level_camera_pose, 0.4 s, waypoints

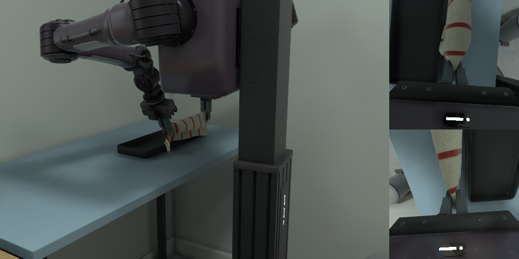R 42 364 1660, 0 100 0, -84 0 55, 7. L -94 365 1452, 25 88 39, 83 0 -55, 6. Base. Camera 461, 0 24 97, 100 1 0
R510591665500600500416500555007 L476591613525588539583500445006 B500500500

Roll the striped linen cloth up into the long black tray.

R499600673499600501416498555007 L465599621524589539583502445007
